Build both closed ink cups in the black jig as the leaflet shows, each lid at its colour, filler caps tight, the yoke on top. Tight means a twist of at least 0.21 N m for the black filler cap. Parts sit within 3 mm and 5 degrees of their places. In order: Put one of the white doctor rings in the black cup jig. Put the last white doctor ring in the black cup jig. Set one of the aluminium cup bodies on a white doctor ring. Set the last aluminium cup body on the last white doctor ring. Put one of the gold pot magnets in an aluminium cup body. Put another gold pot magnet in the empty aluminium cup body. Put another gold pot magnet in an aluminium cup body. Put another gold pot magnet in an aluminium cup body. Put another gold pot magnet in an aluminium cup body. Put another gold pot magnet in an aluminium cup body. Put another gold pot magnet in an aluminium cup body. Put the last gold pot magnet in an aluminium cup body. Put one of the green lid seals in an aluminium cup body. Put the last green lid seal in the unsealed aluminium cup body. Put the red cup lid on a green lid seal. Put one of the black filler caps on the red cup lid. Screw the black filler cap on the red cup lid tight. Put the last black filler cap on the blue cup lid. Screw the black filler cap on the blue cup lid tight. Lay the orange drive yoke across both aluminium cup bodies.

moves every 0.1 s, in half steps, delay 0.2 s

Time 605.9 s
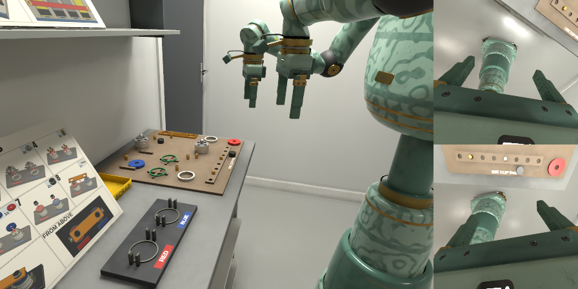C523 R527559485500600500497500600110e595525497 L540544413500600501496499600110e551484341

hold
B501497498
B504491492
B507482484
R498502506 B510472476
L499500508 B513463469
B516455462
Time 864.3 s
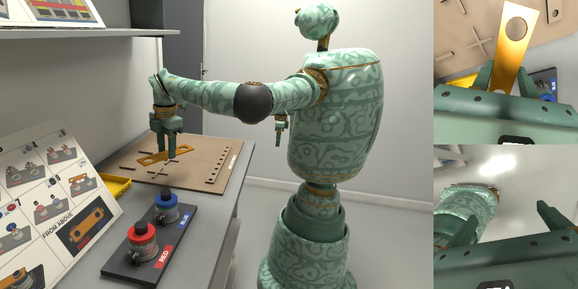C523 R586643605500600500523500597110e648616578 L460592448499600500569501428045e517538403

L505492380498472499500
L504492382498470499500
L504492382498470499500
L505494380498470499500e524520490
L507494381498472499500
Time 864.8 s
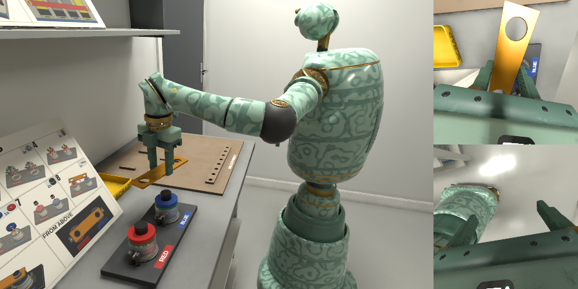C523 R586643605500600500523500597110e648616578 L461590415499600501587501450045e530546395

L505498391497474501500
L505504405497476501500
L504516434498482499500
L502526464498488499500
L501522487
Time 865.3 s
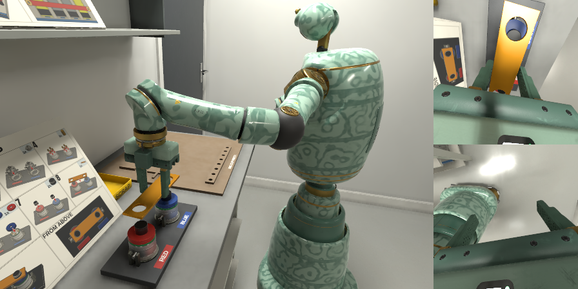C523 R586643605500600500523500597110e648616578 L462590388499600500596501472045e534549393

L502514496
hold
hold
hold
L502500501499500502500
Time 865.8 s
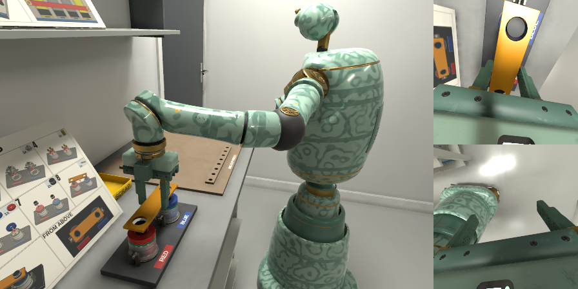C523 R586643605500600500523500597110e648616578 L462595385499600500597501475045e534549393

L504502502497500501500
L504506502
L502508501
L500510500
L500512500
L500514500
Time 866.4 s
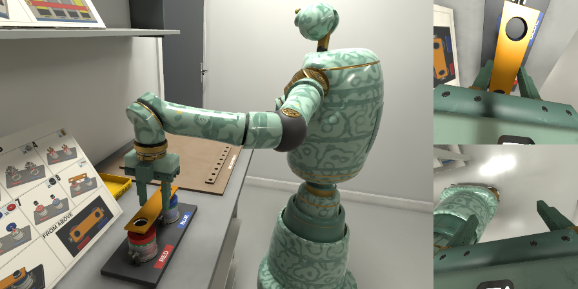C523 R586643605500600500523500597110e648616578 L462596386499600498597501475045e535550392

L500514500e499512502
L503512499e502512501
L502512501
L502508501
L500504500
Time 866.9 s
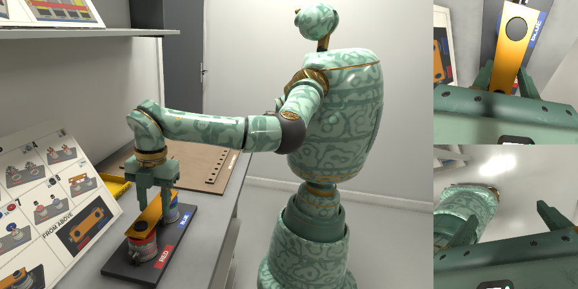C523 R586643605500600500523500597110e648616578 L462600385499600498597501475045e535552393

L501504498
hold
hold
L501504498500500500516
hold
hold
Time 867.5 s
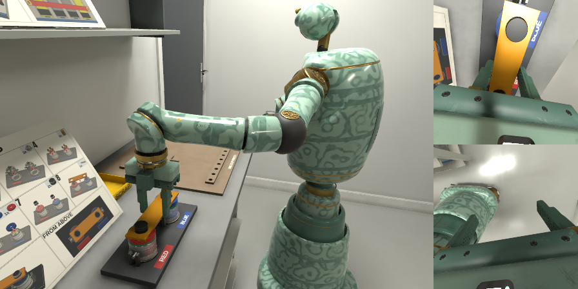C523 R586643605500600500523500597110e647616578 L462601386499600499597501475045e535551393

hold
L502490501
L500480500
L500464500
L500444500
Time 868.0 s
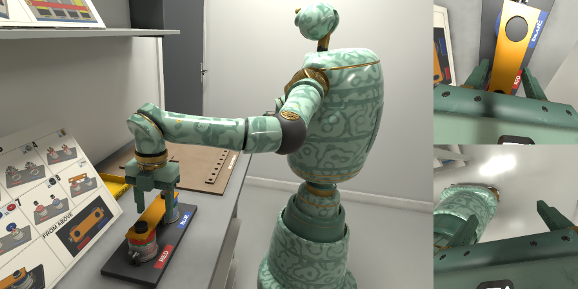C523 R586643605500600500523500597110e648616578 L462601385499600499597501475061e535551393

L507430499
L519426497
L534432492
L550442489
L561452484
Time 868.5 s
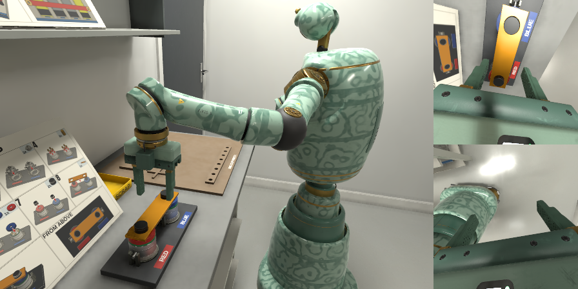C523 R586643605500600500523500597110e648616578 L464586385499600499597501475061e535549392

L565462484
L560474486e552486480
Re502500505 L546482489e545480486
L529488493e532480492
hold
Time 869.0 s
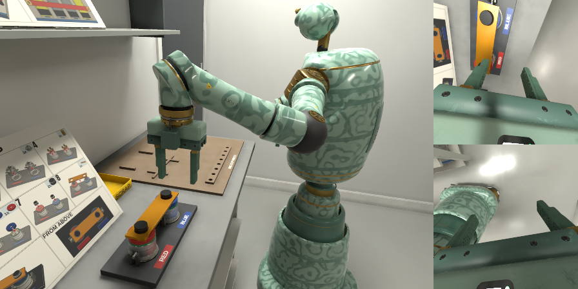C523 R586643605500600500523500597110e647616578 L477575382498600498597501475061e546549388

L502498501500498500500
hold
L502500501500500500500
L502500501
hold
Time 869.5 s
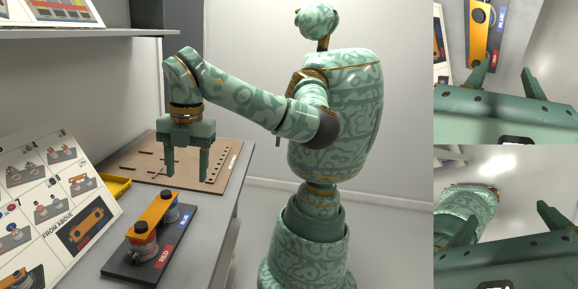C523 R586643605500600500523500597110e648616579 L482574381498600498597501476061e550546387

hold
hold
hold
hold
hold
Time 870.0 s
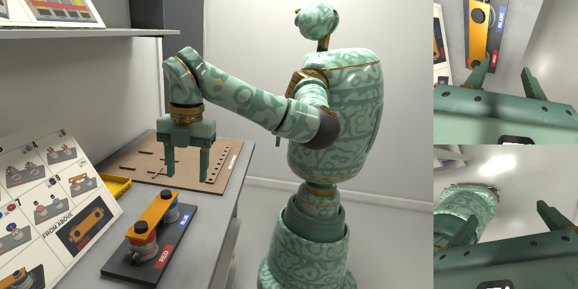C523 R586643605500600500523500597110e648616578 L482574381499600499597501475061e550546387

hold
hold
hold
hold
hold
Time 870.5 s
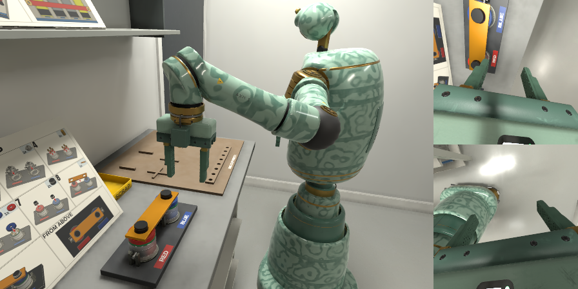C523 R586643605500600500523500597110e648616578 L482574381499600499597501475061e550546387

done
